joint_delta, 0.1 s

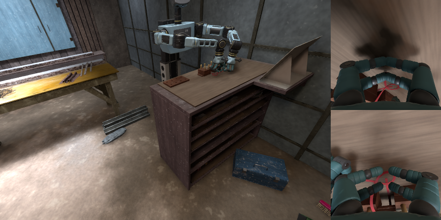R joints 90 1 -99 67 -89 81 -17, 512 45 918, 5 -1 -100, -13 -99 0, 9, tips 19 -13 109, 19 12 109, -19 13 109, -19 -13 109. L joints 84 37 -94 82 -82 78 13, 516 146 891, -11 -18 -98, 87 -50 0, 0, tips 19 4 107, 19 -5 107, -19 -5 108, -19 5 108. Torso joints 697. Base. Camera 1291 -927 1403, -71 41 -57, 54 83 -8

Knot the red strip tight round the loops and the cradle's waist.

R496498500497502501496501t500499500i500500501m500500500r500500500 L500501500500500501499500t500489490i500517483m500518483r500483483 B500500500
